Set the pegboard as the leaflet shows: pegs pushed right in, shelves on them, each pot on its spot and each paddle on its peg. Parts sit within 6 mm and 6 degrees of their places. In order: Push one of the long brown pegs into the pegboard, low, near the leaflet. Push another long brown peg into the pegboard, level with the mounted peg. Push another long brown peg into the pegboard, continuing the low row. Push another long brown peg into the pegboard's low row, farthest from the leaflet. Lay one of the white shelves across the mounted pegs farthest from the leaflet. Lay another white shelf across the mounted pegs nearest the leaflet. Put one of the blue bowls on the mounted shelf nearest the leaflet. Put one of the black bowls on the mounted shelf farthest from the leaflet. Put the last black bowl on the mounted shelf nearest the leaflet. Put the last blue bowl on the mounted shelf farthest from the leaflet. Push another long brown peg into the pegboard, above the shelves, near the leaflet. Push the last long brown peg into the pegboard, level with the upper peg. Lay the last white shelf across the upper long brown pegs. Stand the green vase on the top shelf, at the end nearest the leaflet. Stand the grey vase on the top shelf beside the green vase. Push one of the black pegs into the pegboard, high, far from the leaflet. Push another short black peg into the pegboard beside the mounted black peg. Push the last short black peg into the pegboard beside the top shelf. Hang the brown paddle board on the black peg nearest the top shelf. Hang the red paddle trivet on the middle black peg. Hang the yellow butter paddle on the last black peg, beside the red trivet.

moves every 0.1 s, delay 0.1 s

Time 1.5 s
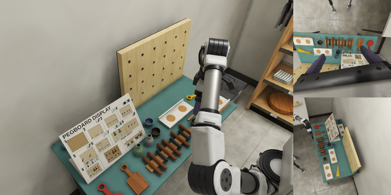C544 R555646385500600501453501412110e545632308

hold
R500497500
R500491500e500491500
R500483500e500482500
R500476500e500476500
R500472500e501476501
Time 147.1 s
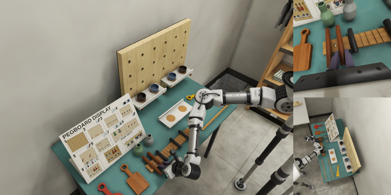C544 R526766385450571549570500571017e578691438

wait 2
R500497500
R500492500
R499483503
R498475507
R496467514
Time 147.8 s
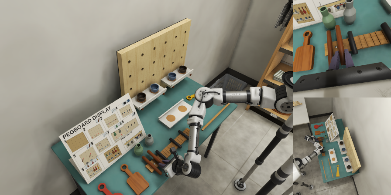C544 R525762386450571549570500571017e578690439

R495462521e502475522
R493459528e505470529
R493459532
R492460534
R491462536
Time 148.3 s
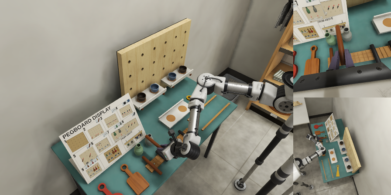C544 R522742399450571549570500572017e580677452

R490465539
R490467542
R490469543
R489469543
R489469543e520478524
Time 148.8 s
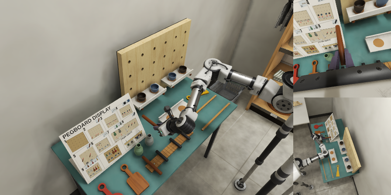C544 R517724420450571549570500571017e588666468

R489469543e521478523
R490469543
R490469543
R489469543
R489470542
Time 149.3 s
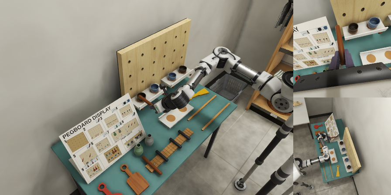C544 R511708442450571549570500571017e600656480

R488473540
R487478537
R485486531e507493504
R486493525
R489498516
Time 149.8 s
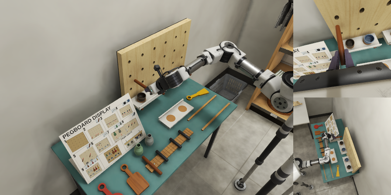C544 R504697461450571549570500571017e607651486

R492500509
R496501503
hold
hold
R500500500
hold
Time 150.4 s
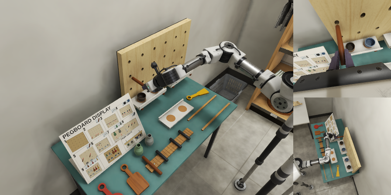C544 R501697464450571549570500571017e607651485

R499500501
R498500502
R496500504
R496500504
R496500504
R496499504
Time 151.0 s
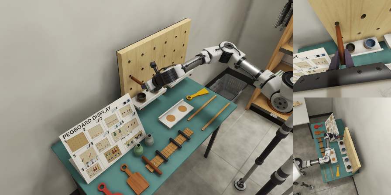C544 R500697466450571549570500571017e606652485

R496499505
R496500505
R496500505
R496500504
R496500504
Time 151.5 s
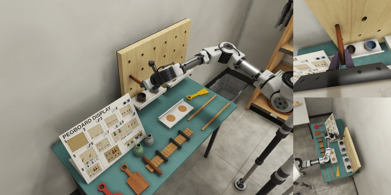C544 R498697468450571549570500571017e606652485

R496500504
R496500504
R496500504
R496500504
R495499504
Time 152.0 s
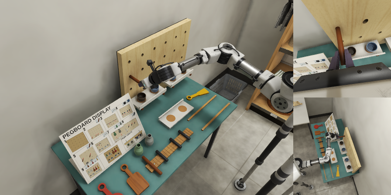C544 R496697470450571549570500571017e605653485

R495499504
R496500504
R496500504
R496500504
R496500504
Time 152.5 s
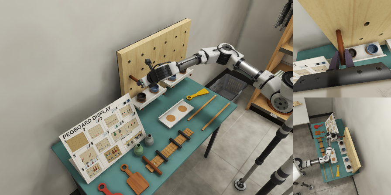C544 R493697472450571549570500571017e604653484

R496500505
R496500505
R496500504
R496500503
R497500503
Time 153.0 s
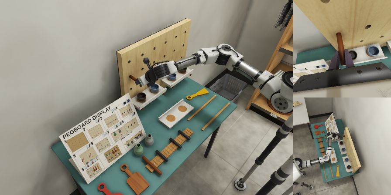C544 R491697474450571549570500571017e604654483

hold
R500501500
hold
hold
R500500501
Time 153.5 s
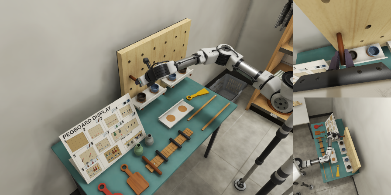C544 R491697474450571549570500571017e603654483

hold
hold
R500499501500500500510
hold
hold
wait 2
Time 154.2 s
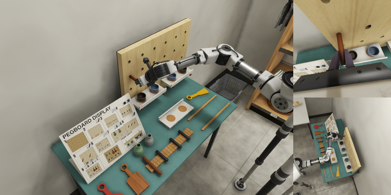C544 R491697474450571549570500572020e604654483

hold
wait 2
R502497498
R504493496
R509487491
R514484485
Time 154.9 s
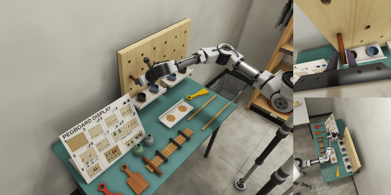C544 R492695474450571549570500571027e604653484

R520487478
R523495471501500500505
R521508464e499496498
R517520458
R513529455
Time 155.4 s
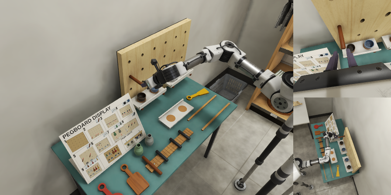C544 R502692461449571550570500572027e606649484

R510535454
R508536455
R508536455
R508536455
R508536455e477517475
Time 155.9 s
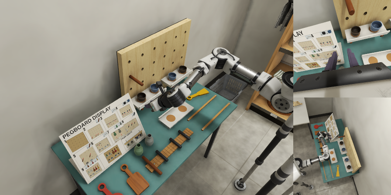C544 R507709438450571550570499571032e596657477

R508536455e479517475
R507535454499500500500e479519472
R508536454
R508536455
R508535455
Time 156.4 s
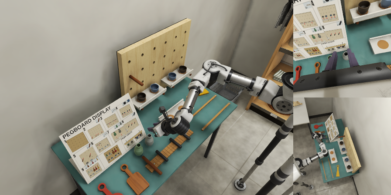C544 R512727414450571550570500571032e585667463

R508535455
R508536454
R508535455
R507533458
R506529463500500500500e494517464
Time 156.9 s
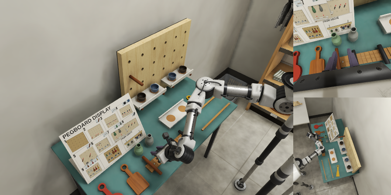C544 R516746391450571550570499571032e577680444

R505522472
R503513482
R502507492
hold
R500500500
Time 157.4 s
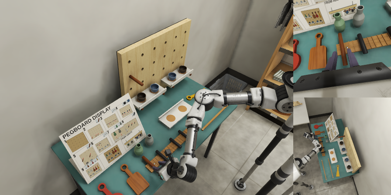C544 R519756378450571550570499571032e575686431

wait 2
R500504500
R500508500
R500514500
R500519500
R500520500
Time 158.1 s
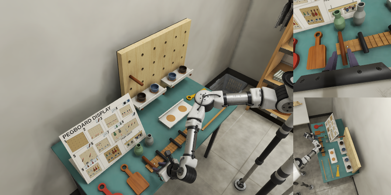C544 R518759378450571550570499571032e576688431

R500517500
R500512500499499500500
R500507500
hold
hold
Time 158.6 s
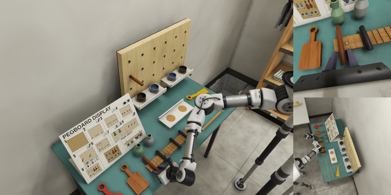C544 R518766378450571549570500572032e577692430

R500500500500500500468
hold
hold
hold
hold
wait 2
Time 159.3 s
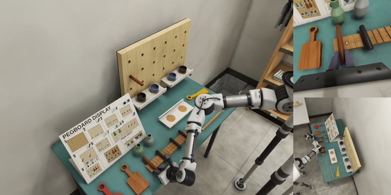C544 R519767378450571549570500572017e577692430

hold
R500496500
R500491500
R503483503
R506476507e498485512
R513469513e499480520
